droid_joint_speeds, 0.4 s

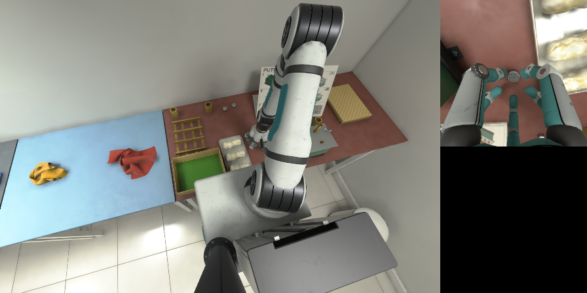R joints 25 45 130 1 5 -46, 381 -147 49, 0 0 -100, 94 34 0, 48, tips 0 -32 146, 31 -10 146, 19 26 146, -19 26 146, -30 -10 146. Torso joints 812. Base. Camera 2 169 936, 41 -12 -90, -27 -96 0

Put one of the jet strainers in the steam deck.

[0.00, 0.03, -0.02, 0.00, -0.01, -0.01, 0.69, 0.000, 0.000, 0.000, 0.000, 0.000, 0.000, 0.000, 0.000, 0.000, 0.000, 0.000, 0.000, 0.000, 0.000, 0.000, 0.000, 0.000, 0.000, 0.000]
